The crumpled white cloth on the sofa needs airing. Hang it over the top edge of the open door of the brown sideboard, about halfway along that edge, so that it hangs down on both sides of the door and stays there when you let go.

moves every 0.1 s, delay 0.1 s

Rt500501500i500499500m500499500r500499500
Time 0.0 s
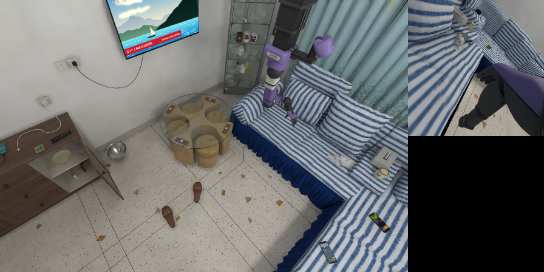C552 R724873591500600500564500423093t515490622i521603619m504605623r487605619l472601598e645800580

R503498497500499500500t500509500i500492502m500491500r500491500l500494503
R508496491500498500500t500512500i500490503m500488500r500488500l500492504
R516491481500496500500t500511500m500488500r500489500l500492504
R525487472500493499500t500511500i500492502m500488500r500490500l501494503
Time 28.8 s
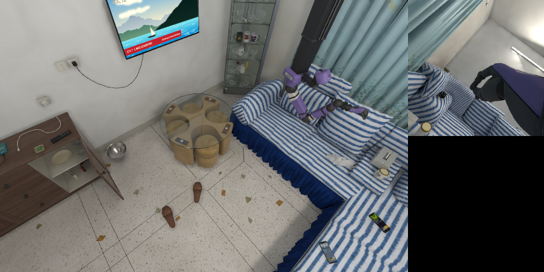C552 R842800535562562451549421462000t514558619i526558618m503548620r487552620l473553607e763864592

hold
R500507500501500501500t497487505i501502501m497504502r500501500l499502500
R500517499502500502500t497474507i502508502m496515504r500508502l499509501
R501532499504500505500t496456508i501522503m496534504r498531502l497528500
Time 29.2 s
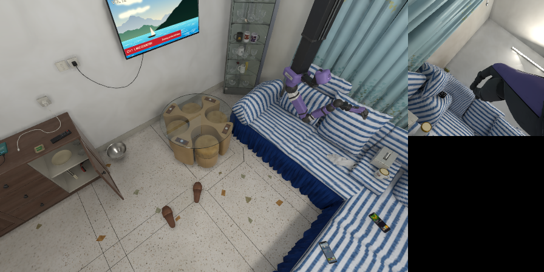C552 R842803535561563452550422461000t514553622i527560619m502550621r487554620l472556607e762865593

R501544498505500507500t496451505i500531502m496539502r499535501l500536496
R502551498506500508500t500462499i499525500m500531498r499530498
R501554497507500509500t502478497i498513500m501515498l501514496
R501555498508500509500t502490497i497504500m500509498r501506498l501506498
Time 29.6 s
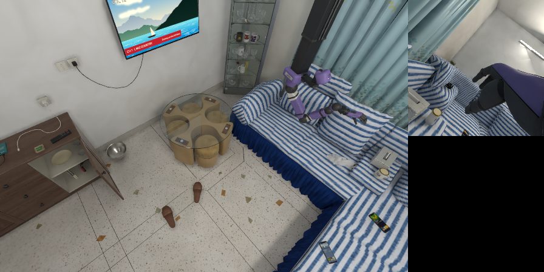C552 R842824534553573458558432455073t511503626i526590621m499590622r486591620l471591604e756871596

R502554498508500509500t502496498i496501501m501504500r502503499
R502555498507500510500t501500498i497501500m502503500l501502499
R502554497507500510500t501501498i498502500m500501500
R502555497508500510500t501501499i499503500m500500501
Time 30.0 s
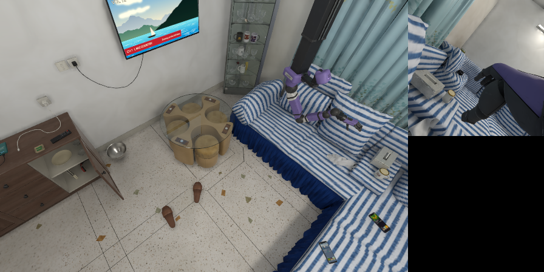C552 R842844533544583465565444449078t513500624i523592621m501594622r487594620l472593603e752876600

R502554497508500510500i499502500m502500500r500501500
R502555497508500510500m501500500
R503554498509500511500m502500500
R502554497509500511500t501501499
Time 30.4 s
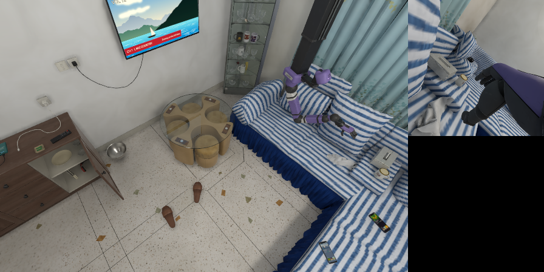C552 R843868533531592475572460443079t514500623i522594621m502595622r487594620l472594602e750877601

R503553497508500511500
R502554497508501510500
R502552498507501509500
R502551497506500508500m501499500
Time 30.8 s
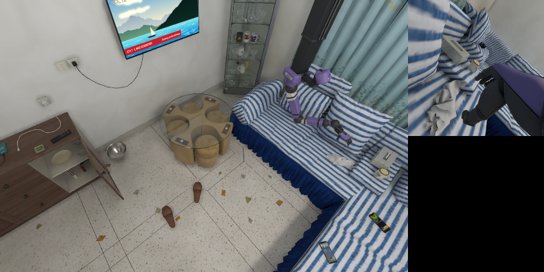C552 R843893532515598488577481439078t515501622i521594621m503595622r487595620l472594602e750876601

R502549497505500506500
R501548498504500505500
R500547499503500504500
R500545499503500504500
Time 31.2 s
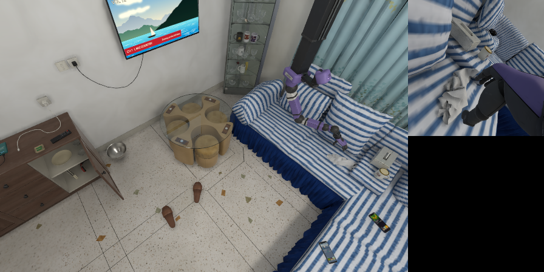C552 R844911531507600494578490438078t515501622i521594621m504594622r487595620l472594602e751876600

R501541498503500503500
R501531498502500502500
R501520499
R500510500
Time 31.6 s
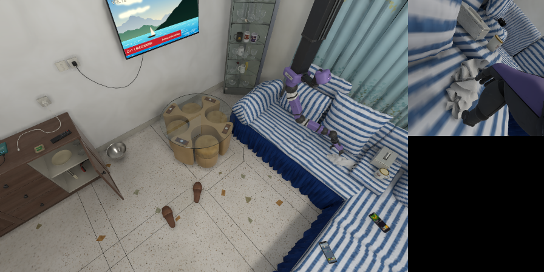C552 R844926531503600498578496438078t515501622i521594621m504594622r487595620l472594602e753874598

hold
hold
hold
R499507501
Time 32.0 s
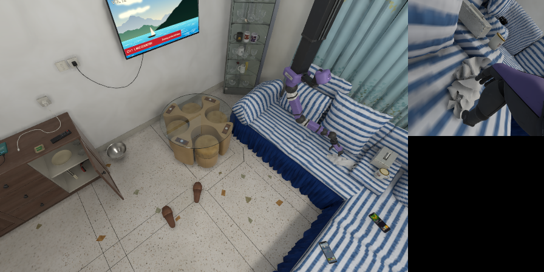C552 R844928531503600497578496438078t515501622i521594621m504594622r487595620l472594602e753874598

R498515501499501499500
R496525502
R496530502498500498500
R497529501
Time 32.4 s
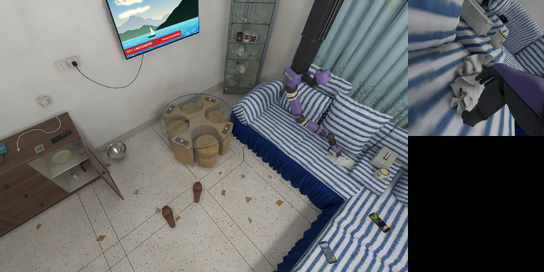C552 R843937531505600496578494438078t515501622i521594621m504594622r487595620l472594602e752875599

R498525501499500499500
R499521500
R500518500
R500513500
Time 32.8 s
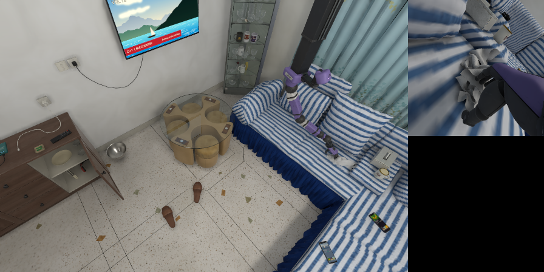C552 R842946531506600495578492438078t515501622i521594621m504594622r487595620l472594602e753874598

R500509500
hold
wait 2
Rm500500501
Rt500505500i500486501m500494500r500495500l500496502
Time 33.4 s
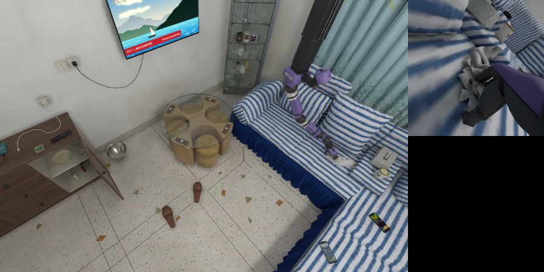C552 R842948531506600495578493438078t515501622i521594621m504594623r487595620l472594602e754873597

Rm500494500
R499500500i500487501m500495500
Rt500504500i500492500m500495500r500496500l500496501
Rt500503500i500493500m500495500r500495500l500496501
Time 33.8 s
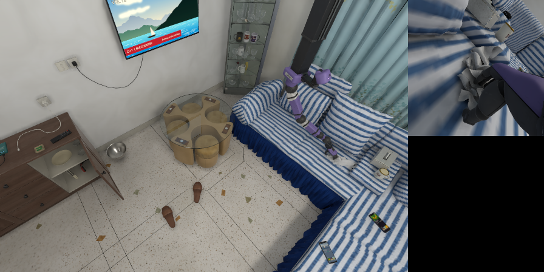C552 R842948531506600495578492438063t515506622i521579623m504588623r487589620l472589604e754874598

Rt500503500m500495500
Rt500504500i500495500m500495500r500495500l500501500
Rt500504500m500495500r500495500
R500501501t500504500m500495500r500495500l500501500
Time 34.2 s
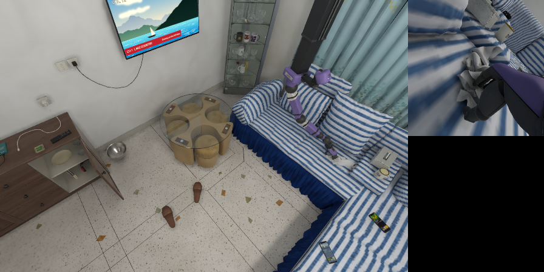C552 R842948531506600495578492438052t515511622i521573623m504581623r487582620l472588605e753874598

Rt500504500i500497500m500495500r500495500l500497501
Rt500504500i500497500m500495500r500495500l500496501
Rt500505500m500495500r500495500l500496501
Rt500504500i500497500m500495500r500495500l500496501
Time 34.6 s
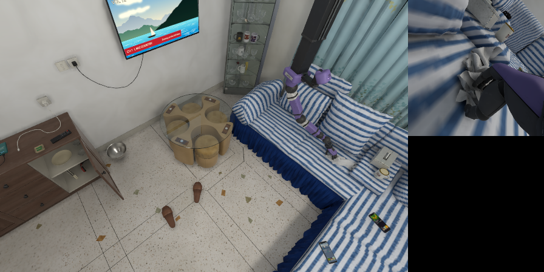C552 R842948531506600495578492438044t515515622i521571623m504577623r487577620l472584606e754874598

Rt500504500m500495500r500495500l500499500
Rt500503500i500498500m500495500r500495500l500499500
Rt500503500i500497500m500495500r500494500l500499500
Rt500504500m500495500r500494500l500501500
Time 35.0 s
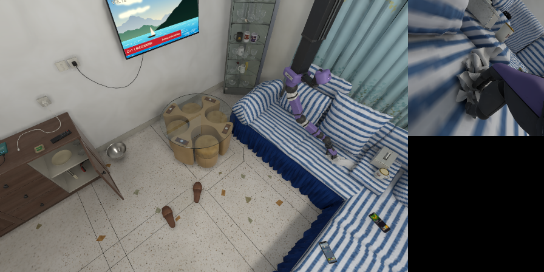C552 R842948531506600495578492438036t515519622i521568623m504571623r487572620l472582606e754874598

Rt500505500i500497500m500495500r500494500l500495501
Rt500505500i500497500m500495500r500494500l500492502
Rt500505500i500497500m500494500r500494500l501499500
Rt500505500i500497500m500494500r500494500l501496501
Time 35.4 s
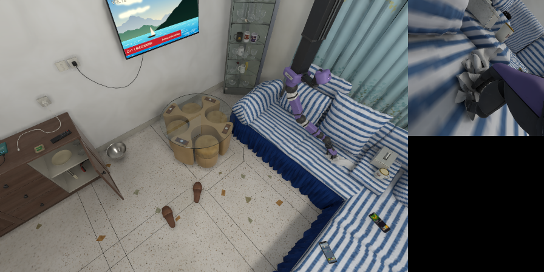C552 R842948531506600495578492438026t515524622i521565623m504566623r487565620l472577607e754874598

Rt500505500i500497500m500494500r500494500l501496500
Rt500505500i500496500m500494500r500494500
Rt500505500i500496499m500493499r500493499l500495500
Rt500505500i500496499m500493499r500493499l500493500
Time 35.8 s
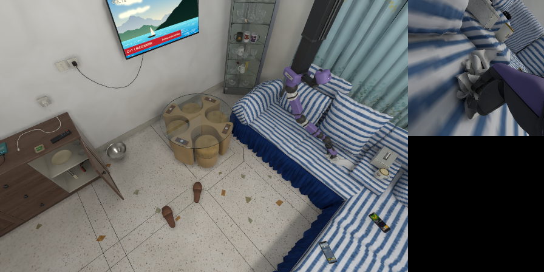C552 R843948531506600495578492438016t515530622i521560622m504560624r487557620l473572607e754874598

Rt500505500m500493499r500494500l500493500
Rt500505500i500500501m500494500r500495500l500494500
Rt499505500m500494500r500495500l500495500
Rt499506499m500493499r500496500
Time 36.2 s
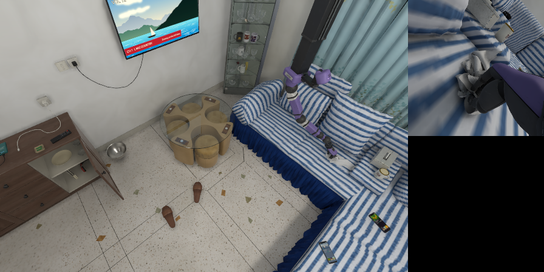C552 R843948531506600495578492438008t515534623i521559622m504555624r487551620l473564608e754874598

Rt500506499i500497499m500492499l500496500
Rt500506500i500496499l500497500
Rt500506500m500498499l500497500
Rt500507499i500502500l500497500
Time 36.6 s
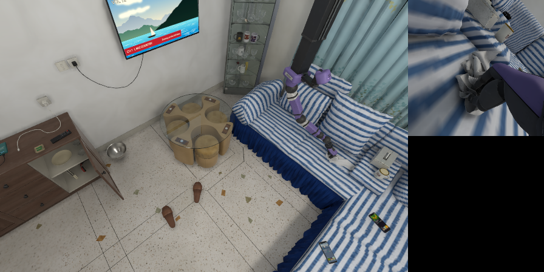C552 R843948531506600495578492438002t515537623i521557622m503551624r487548620l472560608e754874598

Rt500503499l500496500
hold
Ri500501501l500496499
Ri500502501l500495499
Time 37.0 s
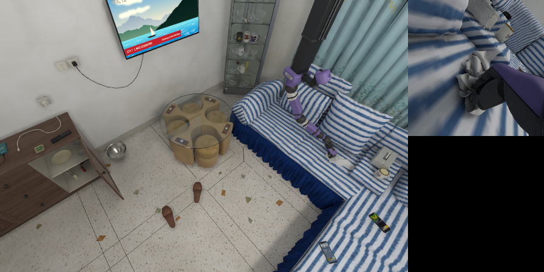C552 R843948531506600495578492438003t515538623i521560622m503552624r487548620l472555607e754874598

Ri500501500
Ri500498500l501500500
Rl500497499
Ri500499500
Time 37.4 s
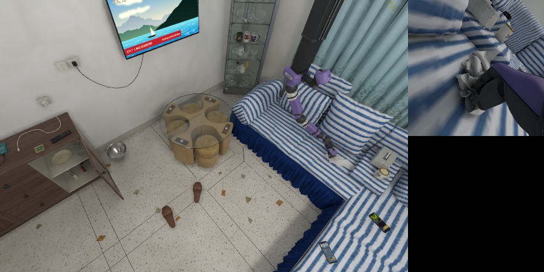C552 R843948531506600495578492438002t515538623i521560622m503552624r487548620l472551606e754874598

Ri500498500
Ri500495499
hold
Ri500495499
Ri500495499
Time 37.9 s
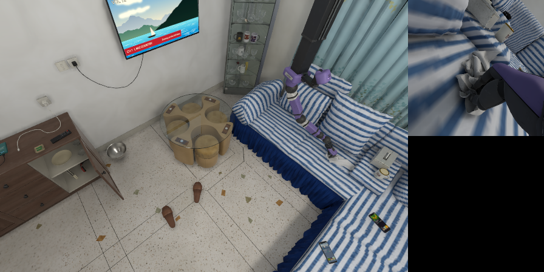C552 R843948531506600495578492438001t515538623i522557622m503552624r487548620l472550606e754874598

R499501500i500495499
R499499500i500495498
R499496500i499494498
R499492500
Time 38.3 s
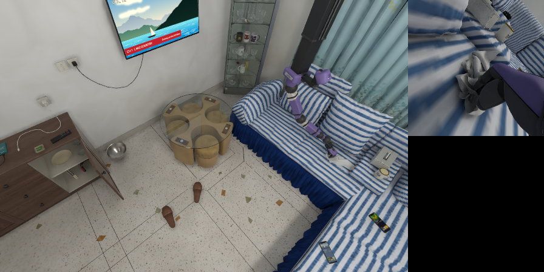C552 R842948531506600495578492438000t515538623i522554621m503551624r487548620l472550606e753874598

R500487500i499499500
R500482500i500498499
R500478500i500497499
R500474500i500497499
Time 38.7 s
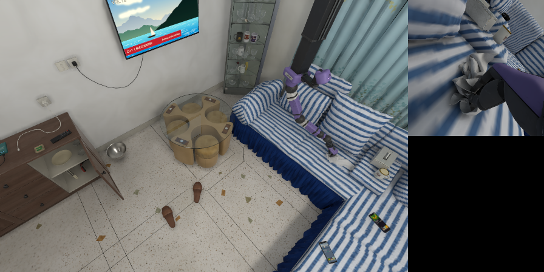C552 R842942531506600495578492438000t515537623i521553620m504551624r487548620l472550606e751875599

R501471500i500499500
R501469500i500497499
R500469500
R500469500t500507498i499499500m501498499
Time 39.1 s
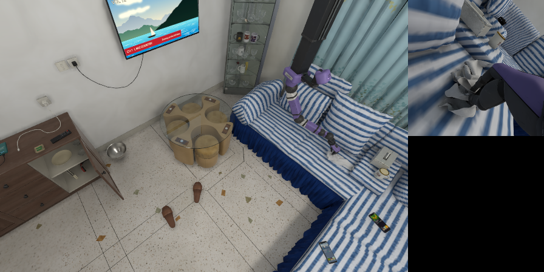C552 R842929531506600495578492438000t515537623i522552620m504551623r487548620l472550606e750876600

R500469499t502517493i499494498m501495498
R501469500t503526487i499489495m501492496
R501470500t504529485i499485494m501491496
R500476500m501491495
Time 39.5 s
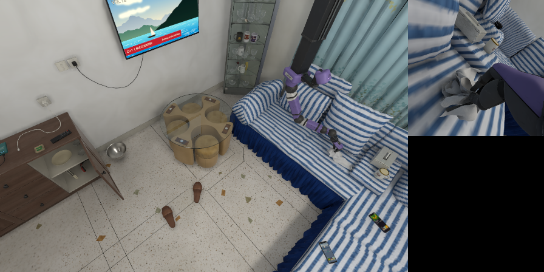C552 R842917531506600495578492438000t515540622i523553621m504550623r487548620l472550606e751876600

R500484500t503529485m500490495
R500492500
Ri493489495
hold
